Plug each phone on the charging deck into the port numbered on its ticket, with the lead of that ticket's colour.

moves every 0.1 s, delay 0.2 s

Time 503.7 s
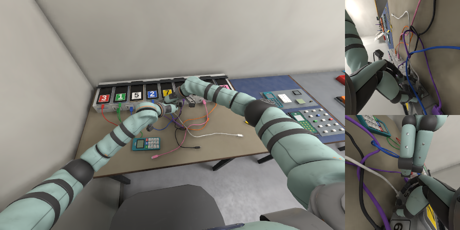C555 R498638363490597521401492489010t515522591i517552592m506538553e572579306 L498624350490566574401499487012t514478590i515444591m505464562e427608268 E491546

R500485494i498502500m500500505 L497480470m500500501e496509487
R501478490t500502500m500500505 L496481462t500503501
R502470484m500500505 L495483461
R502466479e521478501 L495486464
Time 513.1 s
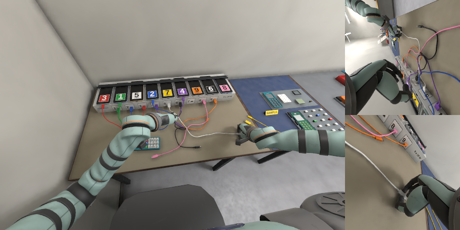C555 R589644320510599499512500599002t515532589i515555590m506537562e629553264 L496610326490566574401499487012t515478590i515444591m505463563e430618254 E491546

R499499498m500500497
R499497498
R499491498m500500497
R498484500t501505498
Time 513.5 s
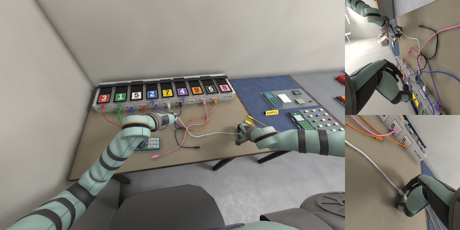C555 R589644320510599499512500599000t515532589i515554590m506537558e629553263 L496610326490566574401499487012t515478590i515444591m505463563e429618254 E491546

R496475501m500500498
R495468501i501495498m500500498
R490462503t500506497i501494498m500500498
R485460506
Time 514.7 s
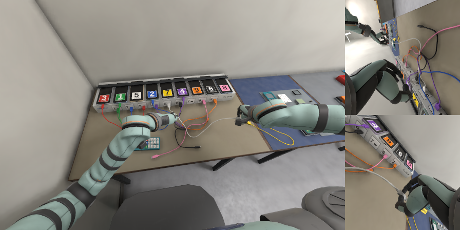C555 R578616325510599499512500599000t515532589i515553591m506537553e628541265 L496610326489566574401499487012t515478590i515444591m505463563e429618254 E491546

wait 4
B500499503
B500496511
R500499499 B499491524
B499486536
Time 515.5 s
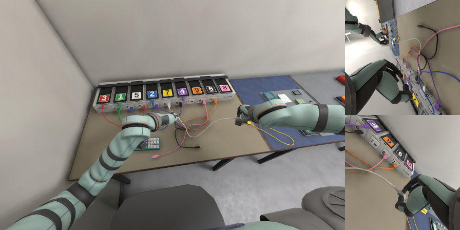C555 R578616325510599499512500599000t515532589i515553591m506537553e628541265 L496610326490566574401499487012t515478590i515444591m505463563e429618254 E491546

B499482547
B499478557
B498475565
B499474570
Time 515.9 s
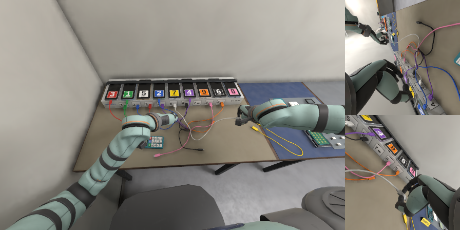C555 R578616325510599499512500599000t515532589i515553591m506537553e628541265 L496610326490566574401499487012t515478590i515444591m505463563e430618254 E491546

B499472574
B499472575
B499472574
B499473570
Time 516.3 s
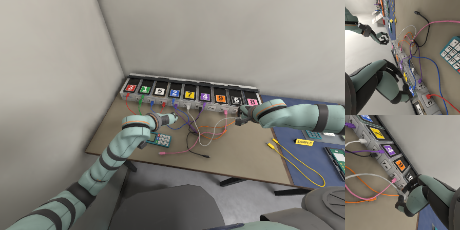C555 R578616325510599499512500599000t515532589i515553591m506537553e628541265 L496610326490566574401499487012t515478590i515444591m505463563e430618254 E491546

B499475565
B499478558
B499482549
B499486538
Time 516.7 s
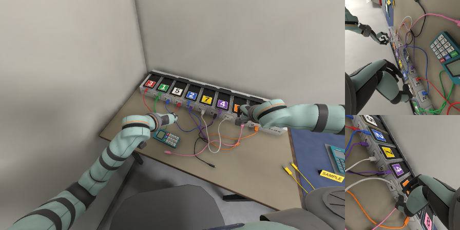C555 R578616325510599499512500599000t515532589i515553591m506537553e628541265 L495610326489566574401499487012t515478590i515444591m505463563e429618254 E491546

B499491526
B499495513
hold
hold
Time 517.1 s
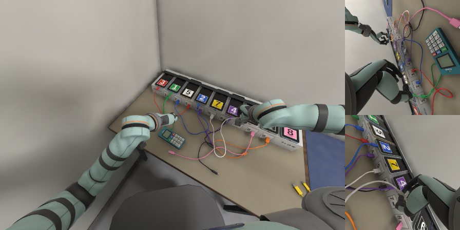C555 R578616325510599499512500599000t515532589i515553591m506537553e627541265 L495610326489566574401499487012t515478590i515444591m505463563e429618253 E491546

hold
hold
R494498501500497500500 Lt499504500i499496500
R485498504500493500500
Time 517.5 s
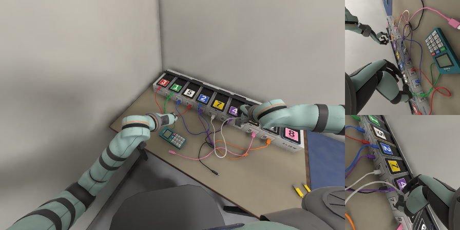C555 R578616325510599499512500599000t515532589i515553591m506537553e628541265 L496610326490566574401499487012t515478590i515444591m505463563e429618254 E491546

R474498508500487500500
R464497512501481500500
R455497516501476500500
R449497518500473500500
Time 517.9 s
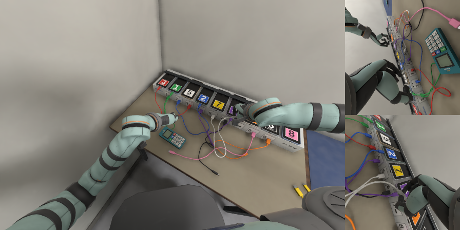C555 R572616327510599499501500600000t515532589i515553591m506537553e627544268 L496610326489566574401499487017t514481590i514440591m505463563e429618254 E491546

R447496519500472500500 Le496498503
R447496519501472501500 L499498500500501500500
R447497519501472501500t501505498i501493497m500501499 L500498504501505500500e488493509
R447497518501472501500 L501498510502511499500
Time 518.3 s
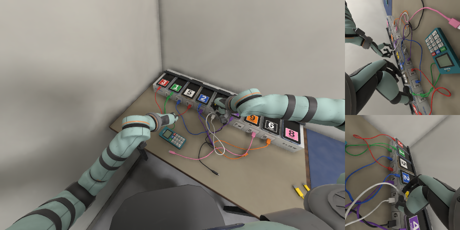C555 R551615336510599503463501593000t515532589i515553591m506537553e620554280 L496610326489566574401499486017t514481590i514440591m505463563e429617254 E491546

R448497519500473501500 L503497519502519498500
R452499519500475500500 L504496527503525497500
R461502519501480500500 L505497533503529496500e479468533
R471507519501485501500 L506499537503530496500e492468534
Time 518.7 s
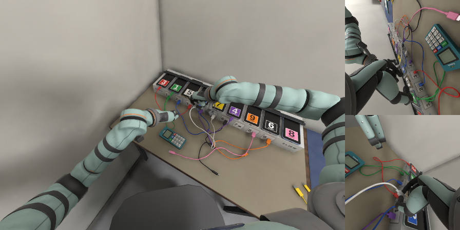C555 R529615345507599507429500570001t515532590i515553591m506538553e608560294 L497610331503565576400500503017t514481590i514440591m505463563e422612261 E491546

R482511519501491501500 L509503535503524496500
R491513519 L512508530503517497500
R496514517500499501500 L514512522502510498500
R498512514 L512513515
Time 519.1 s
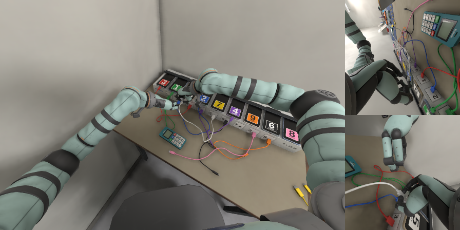C555 R516618353505599509414500551001t515532590i515553591m506538553e597564301 L502611346536561571410504542017t514481590i514440591m505463563e419599274 E491546

R499508509 L509511510
R499504505 L505507505
R499501502 L502502501
hold
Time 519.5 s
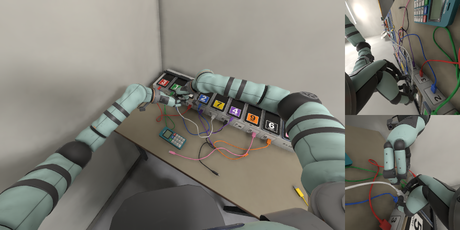C555 R515624360505600509414500550001t515532590i515553591m506538553e591568303 L507616354544559568414505551017t514481590i514440591m505463563e427597278 E491546

hold
hold
Rt500507497i501493496
Rt500508497
hold
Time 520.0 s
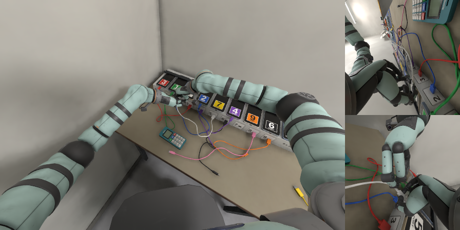C555 R514625361504599509414499550001t515532590i515553591m506538553e591569303 L508617355543559568414505550017t514481590i514440591m505463563e428597279 E491546

Ri502492496
hold
hold
hold
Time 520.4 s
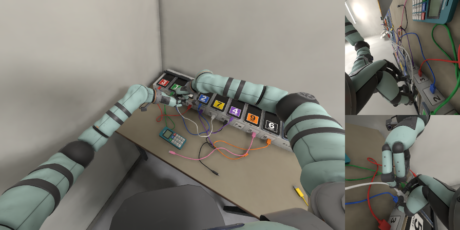C555 R514625361504599509414499550001t514532590i515553591m506538553e591569303 L508617355543559568414505550017t514481590i514440591m505463563e428597279 E491546

hold
hold
R505500501501501500500
R511502503501503501500
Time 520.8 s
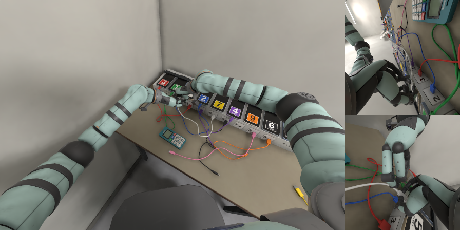C555 R515625361504599509414499550001t514532590i516553591m506538553e591569303 L508617355543559568414505550017t514481590i514440591m505463563e428597279 E491546

R514503503500504502500 L501499500
R513503503500503502500 L502499500
R509502503501502501500 L503500501
R504502503t502508496 L504501502
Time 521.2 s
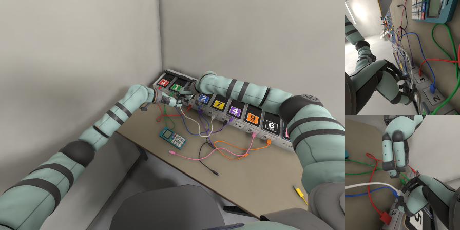C555 R519626363503600509416497554001t514532590i516553591m506538553e593569302 L508618355543559568414505550017t514481590i514440591m505463563e429597279 E491546

R501501502 L505501502
R500500501500499500500 L505501502
R500499500500493500500 L506501502
R500498500500490500500 L506502502
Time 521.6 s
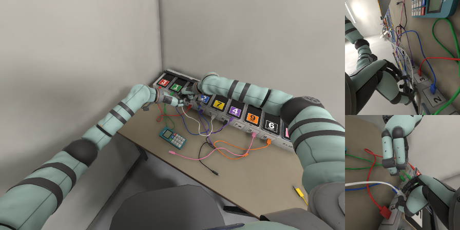C555 R521628364502599510416497555001t515532590i516553591m506538553e594570301 L511619356543559568414505550017t514481590i514440591m505463563e431597280 E491546

R501498500500506500500 L505501501
R501498499500520500500 L505500501
R500497499501506500500e499495502 L503500501
R500498500501486500500 L501500500
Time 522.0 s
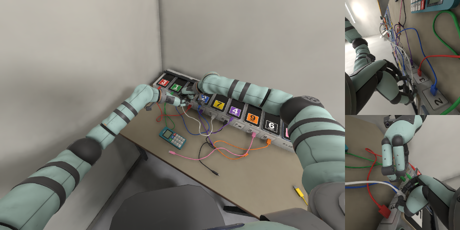C555 R522628365503600510418497557001t515532590i516553591m506538553e594570301 L513620357543559568414505550017t514481590i514440591m505463563e434596280 E491546

R500498500500489500500 L501499499
R500498500500500500500
R500498500500504500500
hold
